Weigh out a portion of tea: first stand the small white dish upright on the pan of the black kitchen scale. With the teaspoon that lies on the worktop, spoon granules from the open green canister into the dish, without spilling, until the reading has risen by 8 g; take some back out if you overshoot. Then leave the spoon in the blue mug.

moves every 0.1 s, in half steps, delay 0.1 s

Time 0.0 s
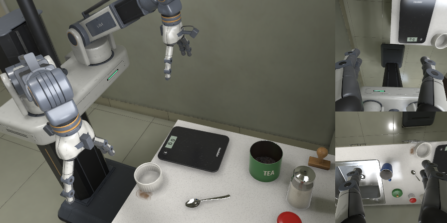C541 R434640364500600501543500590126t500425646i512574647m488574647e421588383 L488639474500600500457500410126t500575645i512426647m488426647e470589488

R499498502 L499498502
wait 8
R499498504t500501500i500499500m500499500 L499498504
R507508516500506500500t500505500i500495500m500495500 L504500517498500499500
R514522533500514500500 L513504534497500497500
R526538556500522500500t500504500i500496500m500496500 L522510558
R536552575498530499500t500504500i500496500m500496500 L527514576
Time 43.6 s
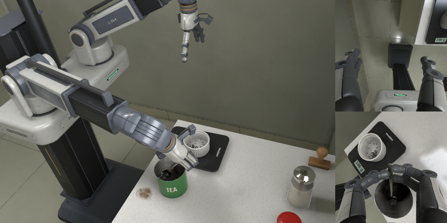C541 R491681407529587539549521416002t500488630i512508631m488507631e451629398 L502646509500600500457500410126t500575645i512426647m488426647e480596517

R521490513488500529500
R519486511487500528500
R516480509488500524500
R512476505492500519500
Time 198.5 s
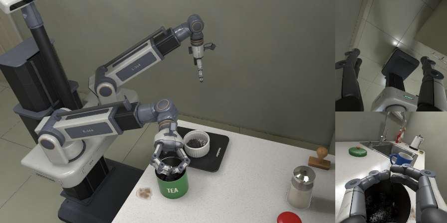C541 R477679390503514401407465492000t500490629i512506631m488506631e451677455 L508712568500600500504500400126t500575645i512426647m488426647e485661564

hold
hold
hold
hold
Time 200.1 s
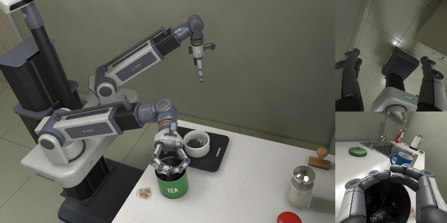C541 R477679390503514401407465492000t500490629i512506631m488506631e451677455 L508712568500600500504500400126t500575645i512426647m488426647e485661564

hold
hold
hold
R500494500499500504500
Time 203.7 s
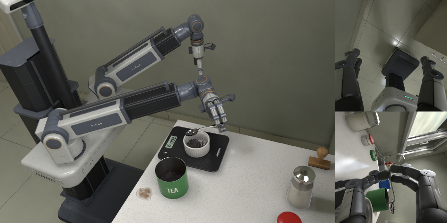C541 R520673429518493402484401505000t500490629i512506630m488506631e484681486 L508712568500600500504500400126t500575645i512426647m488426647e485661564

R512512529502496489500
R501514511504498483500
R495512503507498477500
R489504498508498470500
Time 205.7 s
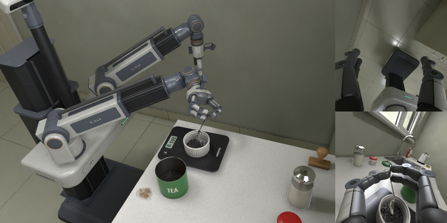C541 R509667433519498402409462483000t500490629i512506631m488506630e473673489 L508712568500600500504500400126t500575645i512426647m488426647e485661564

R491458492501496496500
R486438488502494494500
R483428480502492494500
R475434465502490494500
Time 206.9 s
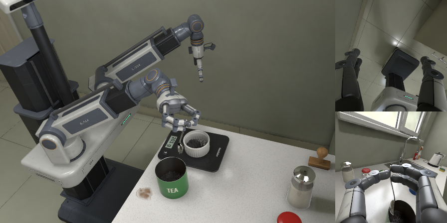C541 R491648402536502407410476464000t500490629i512506631m488506630e447657461 L508711568500600500504499400126t500575645i512426647m488426647e485661564

R487562481504498495500
R494578492504500495500
R498584499502500494500
R499578502
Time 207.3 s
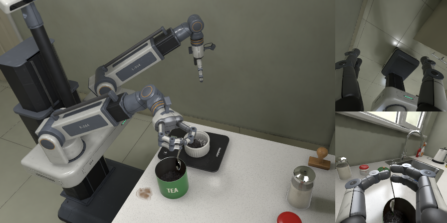C541 R488661396539503408410481461000t500490629i512506631m488506630e441668457 L508711568500600500504500400126t500575645i512426647m488426647e485661564

R500564503501500498500
R500544500500500503500
R500528500499500510500
R501516498497500519500
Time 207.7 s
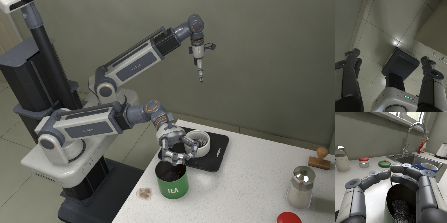C541 R489675396539502408410482461000t500490629i512506631m488506630e441679457 L508711568500600500504500400126t500575645i512426647m488426647e485661564

R501510498495502527500
R494506495495502527500
R485506490498502524500
R475504484501502514500
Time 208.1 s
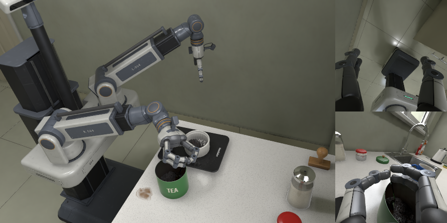C541 R489678396537506407414466463000t500490629i512506631m488506630e442680457 L508712568500600500504500400126t500575645i512426647m488426647e485661564

R470500482505502507500
R469496484507502501500
R473496485507502495500
R476496488505502494500
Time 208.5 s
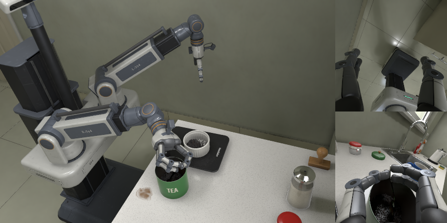C541 R483679392536511407416461463000t500490629i512506631m488506630e437679454 L508711568500600500504500400126t500575645i512426647m488426647e485661564

R478496489505502497500
hold
hold
hold
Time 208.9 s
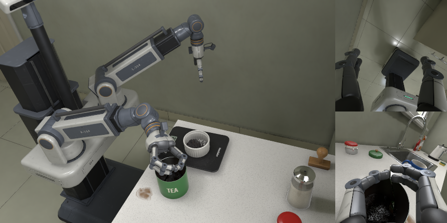C541 R479679390535513407414464463000t500490629i512506631m488506630e434677453 L508711568500600500504500400126t500575645i512426647m488426647e485661564

hold
R502496501497500503500
R506494502496500507500
R513496506493500515500
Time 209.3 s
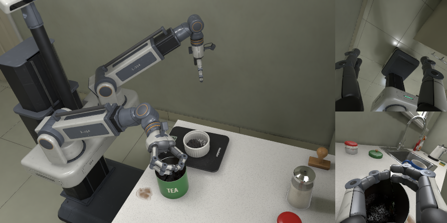C541 R479679390535513407415463463000t500490629i512506631m488506630e435677453 L508711568500600500504500400126t500575645i512426647m488426647e485661564

R521496510489500522500
R524500512487500528500
R524502512485500530500
R524506512485500530500
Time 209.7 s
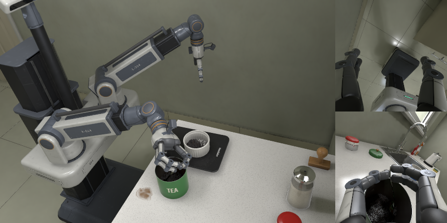C541 R484679392533512406422448466000t500490629i512506631m488506630e440678455 L508711568500600500504500400126t500575645i512426647m488426647e485661564

R525508511485500530500
R522510511487500531500i500496497m500498499
R518506510487500528500
R516502509488500526500
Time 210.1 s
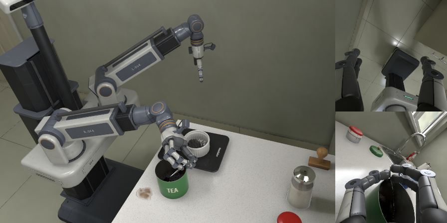C541 R489681395531509405436428473000t500490629i512506631m488506630e446680457 L508712568500600500504500400126t500575645i512426647m488426647e485661564

R515498507488500526500
R513492506489500525500
R513490506488500524500
R516488509486500525500
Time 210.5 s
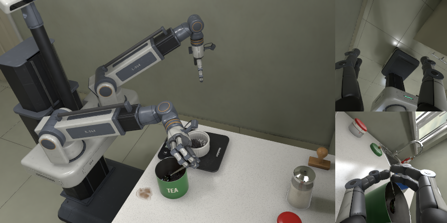C541 R492681396529506404451415480000t500490629i512506630m488506631e450682458 L508712568500600500504500400126t500575645i512426647m488426647e485661564

R516488511485500524500
R515486510486500522500
R513484509487500521500
R512478508487500521500
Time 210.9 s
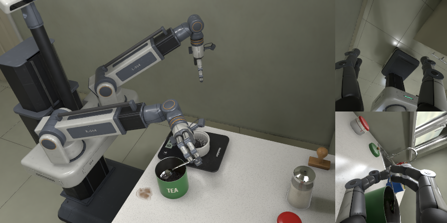C541 R496678398528501404468406489000t500490629i512506630m488506631e454682460 L508712568500600500504500400126t500575645i512426647m488426647e485661564

R509470508487498518500
R507468511485498514500
R508474518488498511500
R515484531492496506500
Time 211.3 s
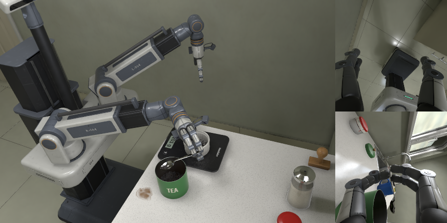C541 R499673400529496404481402498000t500490629i512506630m488506631e456680461 L508711568500600500504500400126t500575645i512426647m488426647e485661564

R526492546495494503500
R537500561497494500500
R542502570500494500500
R546502576500494500500
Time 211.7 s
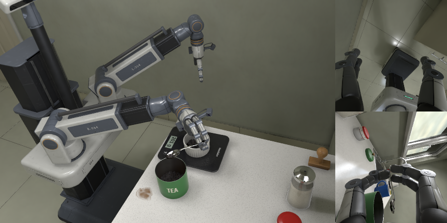C541 R505671410533493406484401502000t500490629i512506630m488506631e460680468 L508712568500600500504500400126t500575645i512426647m488426647e485661564

R547502577500494500500
R547504577500494500500
R544504575501494498500i500497499
R539504568501494498500
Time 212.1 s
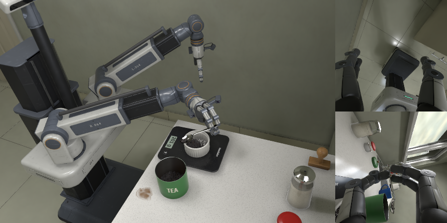C541 R515672427537493407484401501000t500490629i512506630m488506631e468681481 L508712568500600500504500400126t500575645i512426647m488426647e485661564

R534504558501494496500
R523510541504496493500
R510514522505498488500
R501516508507498482500
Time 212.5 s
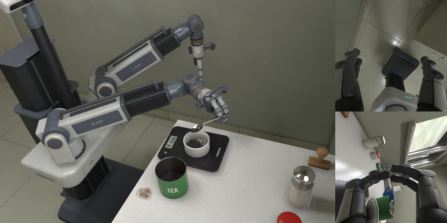C541 R523674439540493409481402499000t500490629i512506631m488506631e474682491 L508712568500600500504500400126t500575645i512426647m488426647e485661564

R493512499510498477500
R488500495513500469500
R485490493517500465500
R481484492518498463500
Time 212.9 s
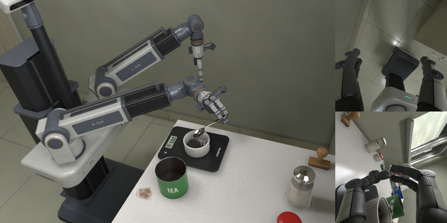C541 R522677440539492408464407492000t500490629i512506631m488506631e473684492 L508712568500600500504500400126t500575645i512426647m488426647e485661564

R478480489520498462500
R476476488521500460500
R475472489521500460500
R471472488519498459500
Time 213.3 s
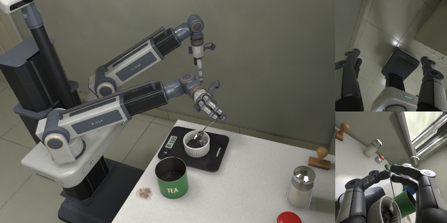C541 R518673438538495408439423479000t500490629i512506631m488506631e470680490 L508712568500600500504500400126t500575645i512426647m488426647e485661564

R469474487519498459500
R469478484518500463500
R470482485516500466500
R475486489513500472500
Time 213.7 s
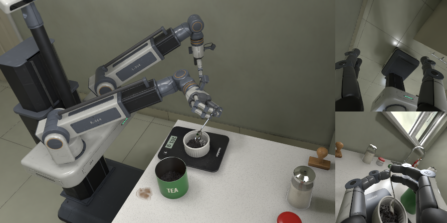C541 R512668435538497407420448469000t500490629i512506631m488506631e465676488 L508712568500600500504500400126t500575645i512426647m488426647e485661564

R482490493510500482500
R491496495505500491500
hold
hold
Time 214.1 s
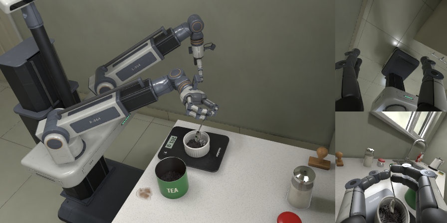C541 R509667434538498407414463466000t500490629i512506631m488506631e461674487 L508712568500600500504500400126t500575645i512426647m488426647e485661564

hold
R495480496500502500500
R494460492502508501500
R492442485503512500500
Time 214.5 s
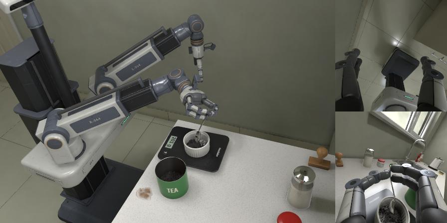C541 R509666433537498407413463466000t500490629i512506631m488506631e462673486 L508712568500600500504500400126t500575645i512426647m488426647e485661564

R490432478501516498500
R480436462501522498500
R469448447501524498500
R456468428501524498500
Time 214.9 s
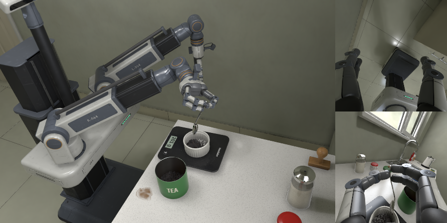C541 R506653428526500403410464476000t500490629i512506631m488506631e467661484 L508712568500600500504500400126t500575645i512426647m488426647e485661564

R447482418503526497500
R444492412503526497500
R445496416503524497500
R454508431503520497500
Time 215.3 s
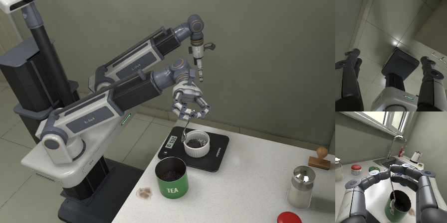C541 R495648411507501400406465493000t500490629i512506631m488506631e467657472 L508712568500600500504499400126t500575645i512426647m488426647e485661564

R465522449503516497500
R478540468500510497500
R489558482500506497500
R495572493501502496500
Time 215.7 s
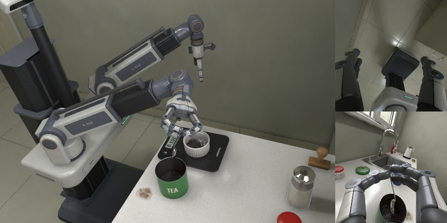C541 R487654400496502400405468503000t500490629i512506631m488507631e466660463 L508711568500600500504500400126t500575645i512426647m488426647e485661564

R500580500502502494500
R500576500501500496500
R500564500500500497500
R498546499502500501500
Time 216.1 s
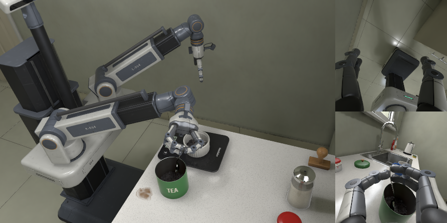C541 R487670399494502400405471505000t500490629i512506631m488507631e466674462 L508712568500600500504500400126t500575645i512426647m488426647e485661564

R498530496503500505500
R496518489504502514500
R492510482507502519500
R484506479510502516500
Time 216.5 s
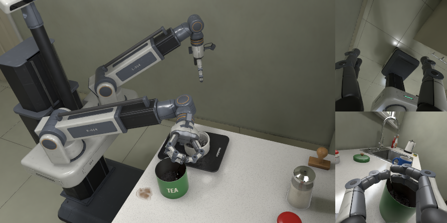C541 R487678398494503400406466505000t500490629i512506631m488507631e466680461 L508712568500600500504500400126t500575645i512426647m488426647e485661564

R474502478509502508500
R469498481506502500500
R466494484505502494500
R468494485507502492500
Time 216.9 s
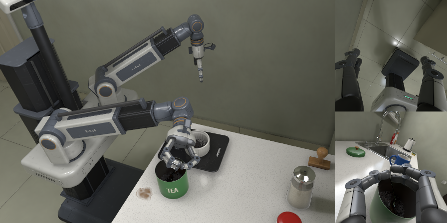C541 R483679393492509401409459504000t500490629i512506631m488507631e463679457 L508712568500600500504500400126t500575645i512426647m488426647e485661564

R472496487504502493500
R475498489502502494500
R479496490503500497500
R487496494
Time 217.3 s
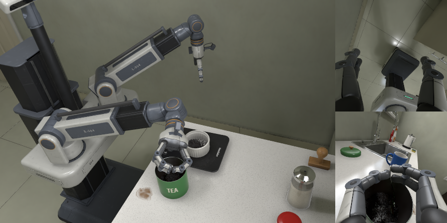C541 R477679391491512401407464504000t500490629i512506631m488507631e458677455 L508712568500600500504500400126t500575645i512426647m488426647e485661564

R494498498501500498500
hold
hold
hold
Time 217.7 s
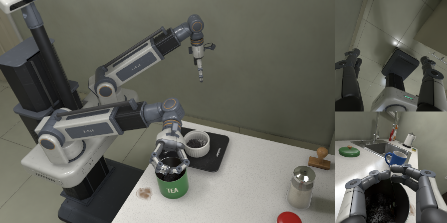C541 R475679390491513401406465503000t500490629i512506631m488507631e456676454 L508712568500600500504500400126t500575645i512426647m488426647e485661564

hold
hold
hold
R503496500499500504500
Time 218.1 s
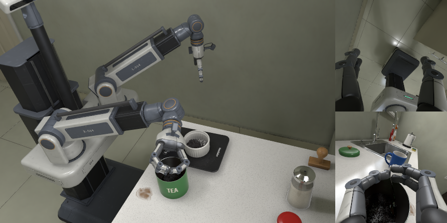C541 R475679390491513401406465503000t500490629i512506631m488507631e456676454 L508712568500600500504500400126t500575645i512426647m488426647e485661564

R506494500499502510500
R514492499500502518500
R521494500499500526500
R527500499500500531500
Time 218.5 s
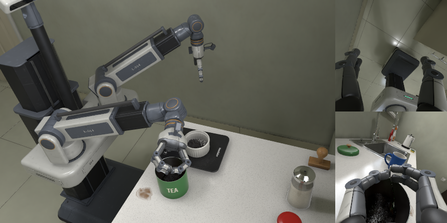C541 R477678390489512401409458504000t500490629i512506631m488507631e459676454 L508711568500600500504500400126t500575645i512426647m488426647e485661564

R528504501500500534500
R528506501500500534500
R527508499501500533500
R524508500501498533500
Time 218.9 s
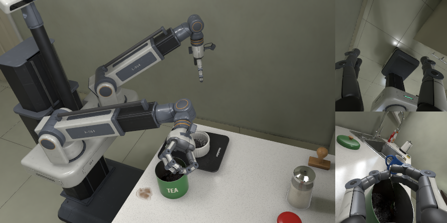C541 R483679390487509401422437504000t500490629i512506631m488507631e467678454 L508712568500600500504500400126t500575645i512426647m488426647e485661564

R521508500501498533500
R518502500501500530500
R517496499499500528500
R514492499499500528500
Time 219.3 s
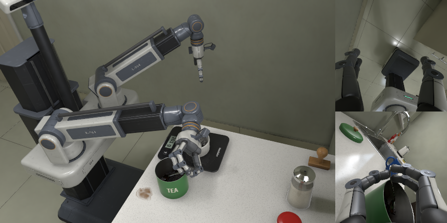C541 R488681390485507401440420503000t500490629i512506631m488507631e473681454 L508712568500600500504500400126t500575645i512426647m488426647e485661564

R513490500499500528500
R517488502499500528500
R520488501499500528500
R520486501498500527500t500503498i500496497m500497498
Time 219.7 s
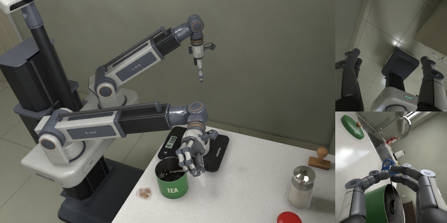C541 R492679390484503401458409504000t500490629i512506631m488507631e477681453 L508712568500600500504500400126t500575645i512426647m488426647e485661564

R516480503496498526500
R512474505496496523500
R509470508495494522500
R510470516493492518500
